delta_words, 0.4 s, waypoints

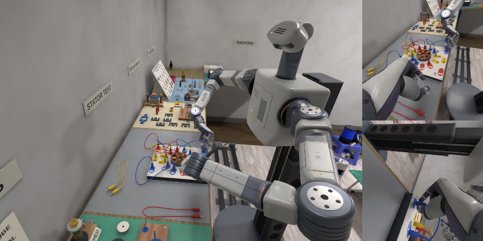R 156 698 954, -26 61 -75, 94 -2 -34, 1, tips 14 36 124, 16 58 126, 7 45 63, -10 43 56, -22 42 51. L 94 588 633, 41 87 29, 58 0 -82, 9, tips 16 -30 124, 15 -64 125, 7 -43 74, -10 -41 66, -21 -39 60. Base. Camera 744, 2 48 88, 100 -3 0

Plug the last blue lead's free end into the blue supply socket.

R left 1 down 2 tipaway 0 open 5t501497500i500503500m500500500r501500500l500500500 L right 0 open 1t500500500i500500500m500500500r500500500l500500500 B500500500
